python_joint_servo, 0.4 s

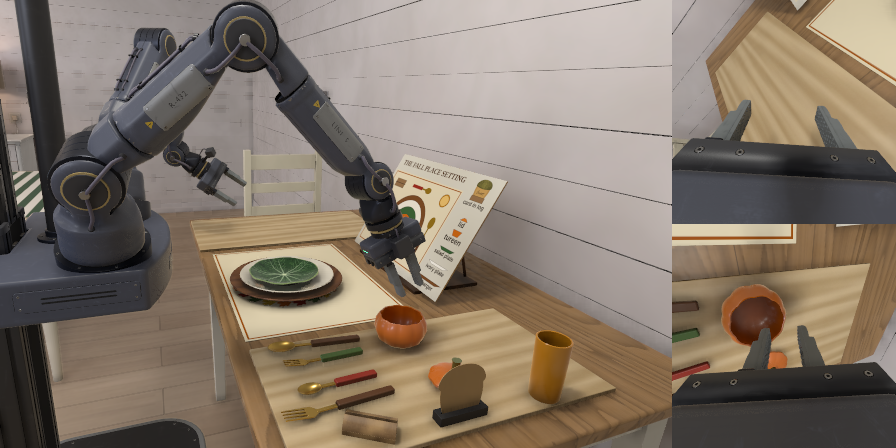R joints 6 44 -10 89 -32 20 99, 601 -331 125, 40 -9 -91, 92 6 40, 32. L joints 40 28 -22 123 104 51 -27, 405 436 152, 81 -12 -57, -49 -67 -56, 79. Torso joints 536. Base. Camera 155 -1030 478, 37 89 -28, 93 -37 4
right.servo_j([0.113, 0.772, -0.176, 1.559, -0.567, 0.353, 1.734])
right.gripper.move(0.032)
left.servo_j([0.700, 0.486, -0.383, 2.143, 1.807, 0.881, -0.467])
left.gripper.move(0.079)
torso.move(0.536)
base.move(0.000, 0.000, 0.000)

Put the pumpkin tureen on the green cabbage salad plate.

right.servo_j([0.275, 0.870, -0.011, 1.384, -0.461, 0.494, 1.592])
left.servo_j([0.700, 0.486, -0.383, 2.144, 1.809, 0.881, -0.468])
